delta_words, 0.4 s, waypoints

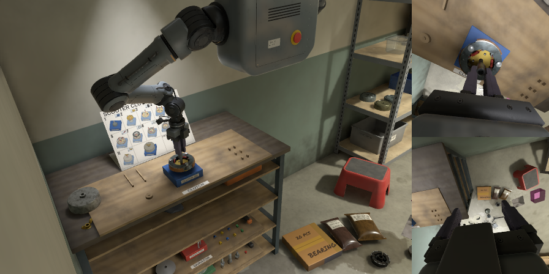R 339 519 1756, 0 100 0, 84 0 55, 94. L -163 752 1185, 0 100 -1, 60 0 80, 19. Base. Camera 899, -3 50 86, 100 7 0

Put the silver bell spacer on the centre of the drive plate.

R right 0 L down 10 tipaway 0 close 19 B500500500
